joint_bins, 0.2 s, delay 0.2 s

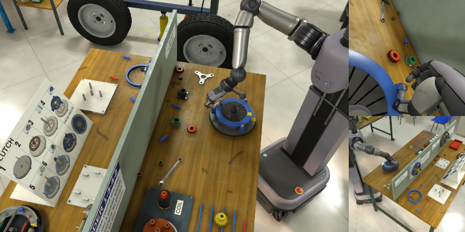R joints 128 54 16 120 33 44 -69, 476 -254 77, 4 -1 -100, 96 -28 5, 12, tips 14 22 90, 14 57 92, 5 36 62, -8 34 55. Torso joints 798. Base. Camera 1164 490 1244, -34 -53 -78, -84 54 0

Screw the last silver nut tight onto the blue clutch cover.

120 122 127 98 101 55 102 18 128 132 128 128 125 128 128 128 128 128 128 128 128 128 128 128
